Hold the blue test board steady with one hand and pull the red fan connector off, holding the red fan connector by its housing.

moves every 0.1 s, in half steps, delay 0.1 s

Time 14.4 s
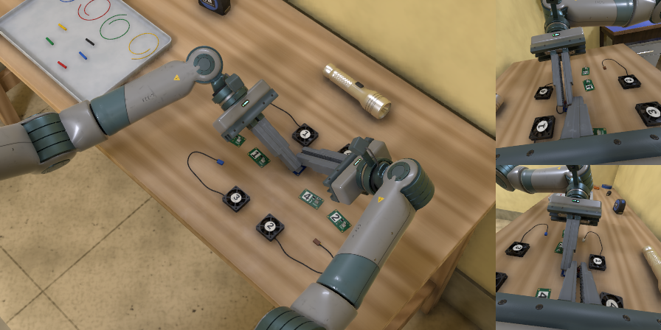C559 R512801435438554557568500573007e501771329 L509803428565548441431503427000e389779431

hold
hold
hold
hold
hold
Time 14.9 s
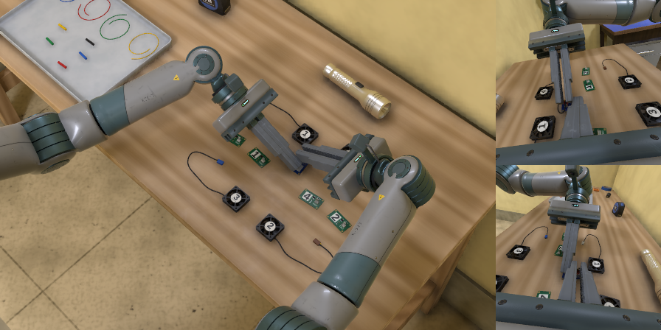C559 R511799435438553558568500574008e501770329 L509803428565548441432504427000e389779431

R503496501499500503500 L494544495504500512500
R503500501500498500500 L494544495502500513500
R501504502 L495546496499500516500
R502506503500498500500 L493548497498500518500
R502510503499498498500 L495550496496500519500
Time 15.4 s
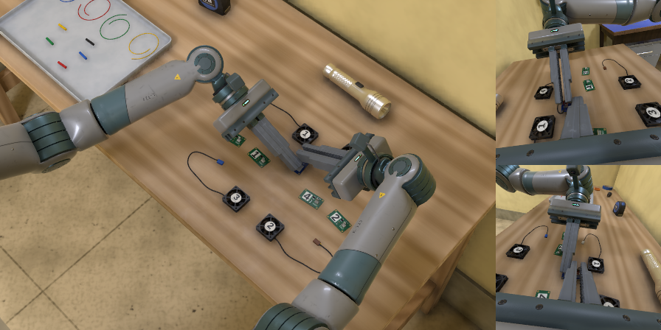C559 R512799435438553557567499574007e502769330 L509803428564549440431500427000e390778431

R502512503 L495550496498500518500
R501526497496498498500 L495550496498500518500
R502520499496498498500
L493550497
hold
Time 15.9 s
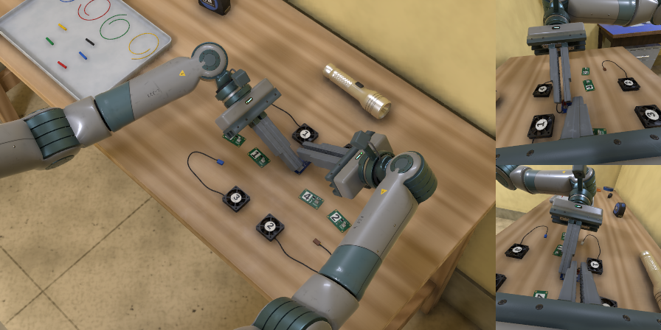C559 R512799436437553556566499575007e502767332 L509803428562549438431495427000e393775432

hold
R502514499
R503506498
R505496494
R509486489
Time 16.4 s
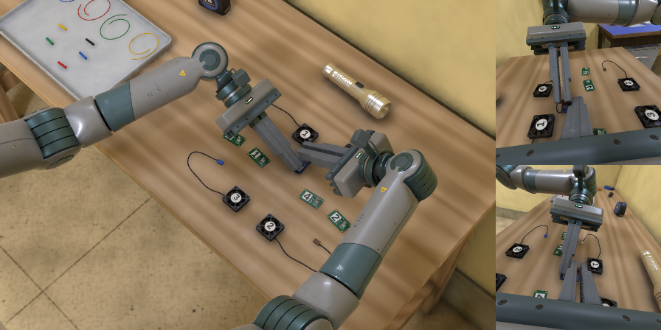C559 R512799436437554556566499575007e502767332 L509803428561549438431495427000e393776432

R515482480
R522486472
R526502470
R524514471
R518526477
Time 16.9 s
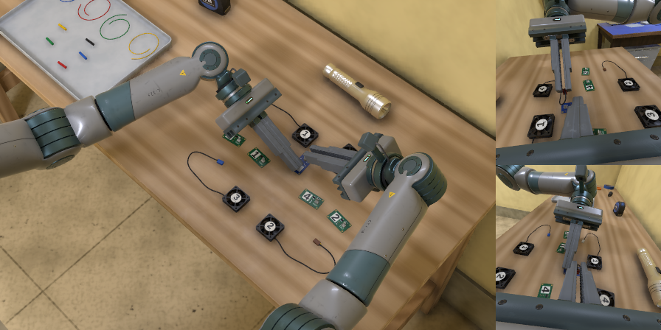C559 R516797431437555556566499575007e505767328 L509803428561549438431494427000e393776432

R515530483
R510530490
R507528495
R503522498
R502516499
